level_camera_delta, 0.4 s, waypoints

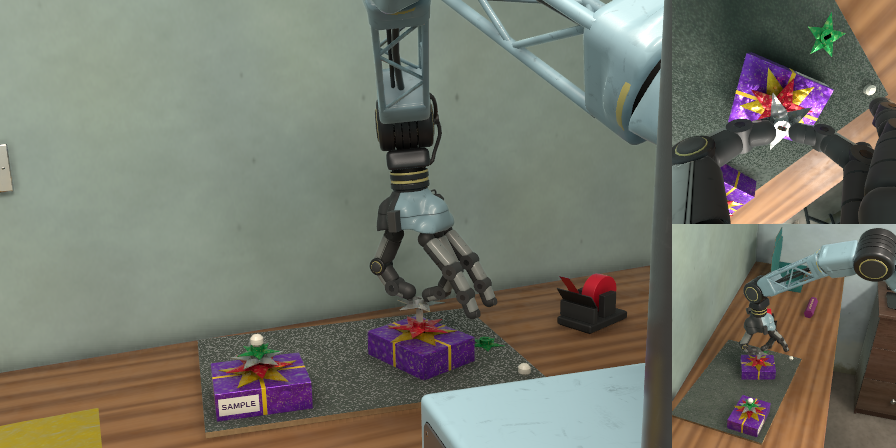R 115 399 1142, 6 100 -5, 82 -8 -56, 12, tips 0 -21 158, 30 103 172, 0 15 161, -30 102 172. Camera 509, -1 23 97, 100 5 0

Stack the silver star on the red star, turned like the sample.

R500510500500500500488t500502499i500501500m500496498r500500500
